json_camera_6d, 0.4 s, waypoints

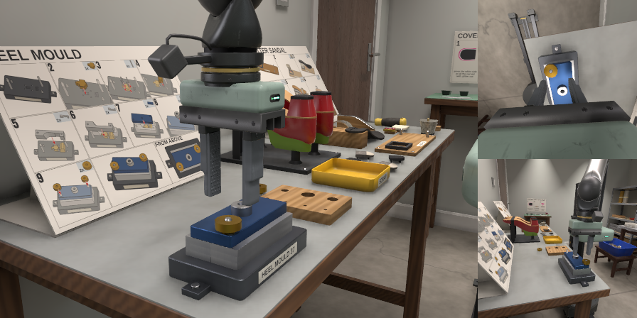R -9 34 508, 0 97 24, -80 -14 58, 44. Camera 1060, -1 -97 -24
{"arm": {"position": [-0.009, 0.034, 0.508], "rotation": [-0.595, 0.194, -0.780, -0.804, -0.143, 0.578], "gripper": 0.044}}

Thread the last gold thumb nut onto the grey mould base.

{"arm": {"position": [-0.003, 0.026, 0.540], "rotation": [-0.036, 0.236, -0.971, -0.999, -0.008, 0.035], "gripper": 0.044}}
